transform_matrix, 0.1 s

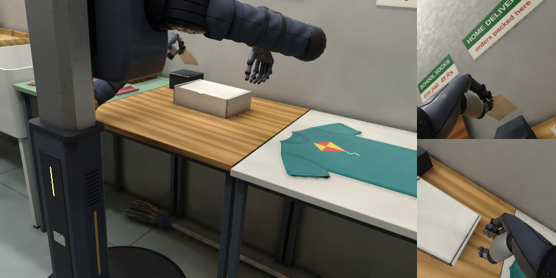R 560 -158 145, -33 13 -93, 94 -6 -34, 30, tips 15 24 124, 21 70 125, 4 69 125, -13 70 121, -28 72 109. L 622 205 193, 87 3 -50, -50 -2 -87, 0, tips 16 -39 124, 24 -50 125, 7 -48 125, -10 -43 56, -22 -42 51. Base. Camera -635 -730 445, 79 48 -39, 54 -84 6
right matrix: 0.103 0.938 -0.331 0.560 0.989 -0.063 0.130 -0.158 0.102 -0.341 -0.935 0.145; gripper: 0.030; thumb: 0.015 0.024 0.124; index: 0.021 0.070 0.125; middle: 0.004 0.069 0.125; ring: -0.013 0.070 0.121; little: -0.028 0.072 0.109
left matrix: 0.031 -0.500 0.865 0.622 -1.000 -0.017 0.026 0.205 0.002 -0.866 -0.500 0.193; gripper: 0.000; thumb: 0.016 -0.039 0.124; index: 0.024 -0.050 0.125; middle: 0.007 -0.048 0.125; ring: -0.010 -0.043 0.056; little: -0.022 -0.042 0.051
base: 0.000 0.000 0.000

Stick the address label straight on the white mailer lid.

right matrix: 0.103 0.938 -0.330 0.560 0.989 -0.063 0.131 -0.158 0.102 -0.340 -0.935 0.146
left matrix: 0.015 -0.500 0.866 0.608 -1.000 -0.009 0.013 0.161 0.001 -0.866 -0.500 0.192; thumb: 0.015 -0.053 0.118; index: 0.022 -0.042 0.122; middle: 0.005 -0.042 0.120; ring: -0.011 -0.042 0.056
